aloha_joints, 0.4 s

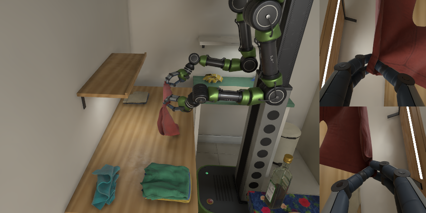R joints 8 -23 120 28 -71 -37, 477 -140 253, 84 50 -23, 27 -1 96, 0, tips 0 -6 145, 12 3 146, -12 5 146. L joints 6 -25 121 27 -70 -37, 463 129 252, 83 -51 -23, -27 0 -96, 0, tips 0 8 146, 12 -5 147, -12 -4 148. Torso joints 789. Base. Camera 395 1255 891, 8 -86 -51, -100 -9 -1
[0.102, -0.443, 2.115, 0.478, -1.226, -0.638, 0.00, 0.000, 0.008, 0.146, 0.012, -0.005, 0.147, -0.012, -0.004, 0.148, 0.133, -0.408, 2.092, 0.485, -1.246, -0.641, 0.00, 0.000, -0.006, 0.145, 0.012, 0.003, 0.146, -0.012, 0.005, 0.146, 0.789, 0.000, 0.000, 0.000]

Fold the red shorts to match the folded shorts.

[0.083, -0.338, 1.969, 0.460, -1.222, -0.619, 0.00, 0.000, -0.019, 0.130, 0.012, 0.016, 0.136, -0.012, 0.019, 0.135, 0.112, -0.287, 1.928, 0.466, -1.237, -0.623, 0.00, 0.000, 0.017, 0.131, 0.012, -0.016, 0.136, -0.012, -0.013, 0.136, 0.789, 0.000, 0.000, 0.000]
